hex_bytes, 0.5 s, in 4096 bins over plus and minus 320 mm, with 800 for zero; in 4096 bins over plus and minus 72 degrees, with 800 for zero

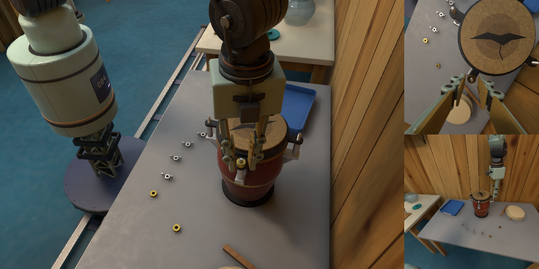R 55 518 419, 0 100 0, 100 0 6, 33. Base. Camera 1470, -5 72 70, 100 7 0

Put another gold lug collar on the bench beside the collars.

8008008007FC7FE800EEC800800800
